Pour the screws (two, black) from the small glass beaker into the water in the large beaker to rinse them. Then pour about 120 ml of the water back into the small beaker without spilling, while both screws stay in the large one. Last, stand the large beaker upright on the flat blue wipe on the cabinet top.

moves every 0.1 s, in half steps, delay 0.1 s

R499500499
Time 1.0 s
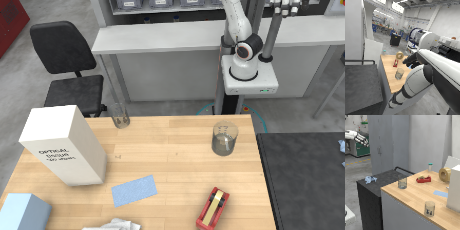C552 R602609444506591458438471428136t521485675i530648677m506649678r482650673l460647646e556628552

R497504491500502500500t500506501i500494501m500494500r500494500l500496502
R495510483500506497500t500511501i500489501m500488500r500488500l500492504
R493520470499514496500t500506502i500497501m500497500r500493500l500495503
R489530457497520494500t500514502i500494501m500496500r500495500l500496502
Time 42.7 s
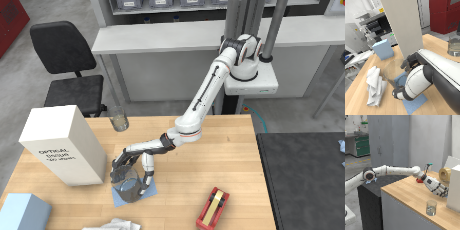C552 R449697328463559428411500545086t522513677i530620678m506620678r482615673l462623656e554657452

Rt499499500i500502500m500502500r500502500l500501500
R501498504t499499500i500502500m500503500r500503500l500502499
R506490509t499494500i500505500m500505500r500507500l500506498
R510480519t499488500i500510500m500510500r500515499l499514495
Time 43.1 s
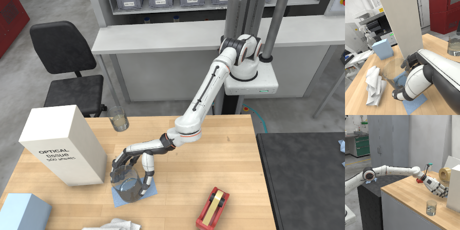C552 R449697328463559428411500545093t521510677i530623678m506624678r482620674l463622656e554656453

R517470531t500485500i500514500m500514500r500518499l498520492
R524460541t500485499i500514500m500516499r500517499l499514494
R526450550t500488499i500514499m500514499r500512500l500509496
R529440556i500508500m500508500r500509500l499509496
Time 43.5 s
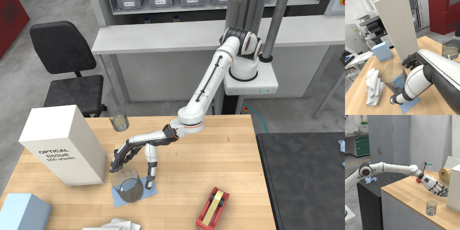C552 R453689336463558428411500545132t521490676i530643678m506643678r482642673l462639650e558644460

R532430558i499502500l498509496
R532426558i499500500l499505497
R528428554l499501499
R525430548l500499501
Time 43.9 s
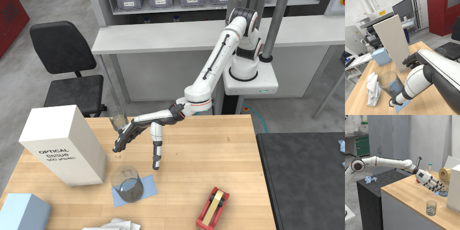C552 R459675348463558427411500545136t521487676i529646678m506646678r482647673l460646646e565631472

R521442538
R517454531
R512466524
R508476517
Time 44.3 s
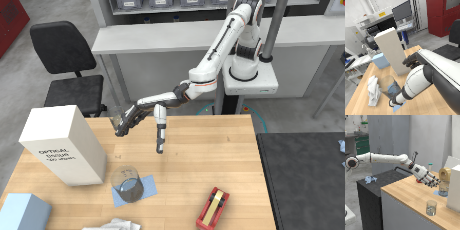C552 R463665355463559428411500545136t521487676i529646677m506646678r482647673l460645647e569626479

R504488510
hold
hold
hold
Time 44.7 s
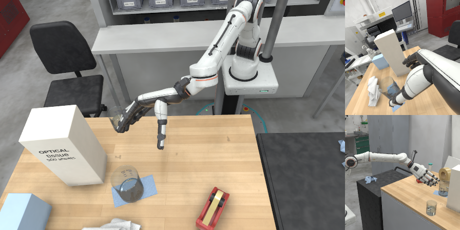C552 R463663356463559428411500545136t521487676i529646677m506646678r482647673l460645647e569626480

hold
hold
hold
hold
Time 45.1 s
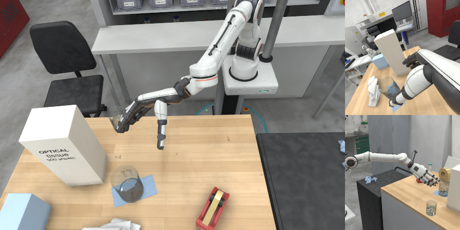C552 R463663356463559428411500545136t521487676i529646677m506646678r482647673l460645647e569626480

hold
hold
hold
hold
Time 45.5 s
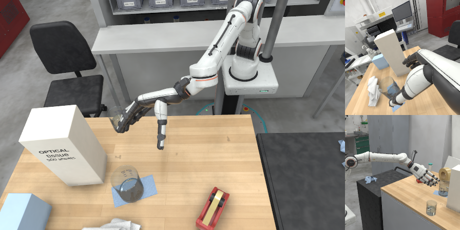C552 R463663356463559428411500545136t521487676i529646677m506646678r482647673l460645647e569626480

hold
hold
hold
hold
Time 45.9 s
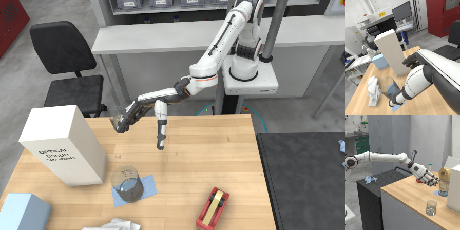C552 R463663356463559428411500545136t521487676i529646677m506646678r482647673l460645647e569626480

done
